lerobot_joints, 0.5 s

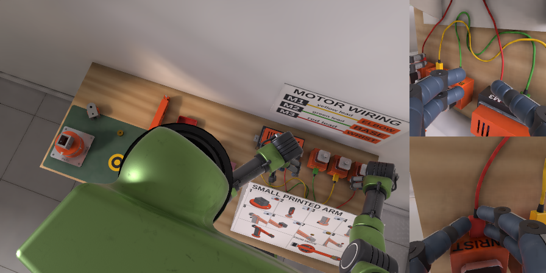R joints -8 19 47 -33 -62 -92, 546 -184 34, -8 16 -98, -42 89 17, 9, tips 0 -16 144, 12 8 147, -12 13 147. L joints -18 -10 99 -5 -94 -52, 401 64 137, 18 -51 -84, -29 79 -54, 29, tips 0 24 146, 12 -22 147, -12 -22 146. Torso joints 816. Base. Camera 53 148 1285, 21 18 -96, 64 -77 -1
{"right_j1.pos": -8.2, "right_j2.pos": 19.4, "right_j3.pos": 47.1, "right_j4.pos": -33.0, "right_j5.pos": -61.6, "right_j6.pos": -92.2, "right_grip.pos": 7, "right_thumb_x.pos": 0.0, "right_thumb_y.pos": -15.5, "right_thumb_z.pos": 143.7, "right_index_x.pos": 11.5, "right_index_y.pos": 7.9, "right_index_z.pos": 146.5, "right_middle_x.pos": -11.5, "right_middle_y.pos": 13.0, "right_middle_z.pos": 146.5, "left_j1.pos": -18.0, "left_j2.pos": -9.5, "left_j3.pos": 99.2, "left_j4.pos": -5.5, "left_j5.pos": -94.3, "left_j6.pos": -52.4, "left_grip.pos": 23, "left_thumb_x.pos": 0.0, "left_thumb_y.pos": 23.7, "left_thumb_z.pos": 145.7, "left_index_x.pos": 11.5, "left_index_y.pos": -21.9, "left_index_z.pos": 146.7, "left_middle_x.pos": -11.5, "left_middle_y.pos": -22.3, "left_middle_z.pos": 146.4, "t1.pos": 816.2, "forward.pos": 0.0, "left.pos": 0.0, "turn_left.pos": 0.0}

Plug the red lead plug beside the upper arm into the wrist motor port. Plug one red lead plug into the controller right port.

{"right_j1.pos": -8.1, "right_j2.pos": 18.2, "right_j3.pos": 49.4, "right_j4.pos": -32.8, "right_j5.pos": -61.6, "right_j6.pos": -92.4, "right_grip.pos": 0, "right_thumb_x.pos": 0.0, "right_thumb_y.pos": -0.2, "right_thumb_z.pos": 137.1, "right_index_x.pos": 11.5, "right_index_y.pos": -6.6, "right_index_z.pos": 140.2, "right_middle_x.pos": -11.5, "right_middle_y.pos": -2.0, "right_middle_z.pos": 140.4, "left_j1.pos": -18.1, "left_j2.pos": -9.6, "left_j3.pos": 99.3, "left_j4.pos": -5.5, "left_j5.pos": -94.4, "left_j6.pos": -52.4, "left_grip.pos": 23, "left_thumb_x.pos": 0.0, "left_thumb_y.pos": 23.9, "left_thumb_z.pos": 145.7, "left_index_x.pos": 11.5, "left_index_y.pos": -22.2, "left_index_z.pos": 146.7, "left_middle_x.pos": -11.5, "left_middle_y.pos": -22.6, "left_middle_z.pos": 146.5, "t1.pos": 816.2, "forward.pos": 0.2, "left.pos": 0.1, "turn_left.pos": 0.0}
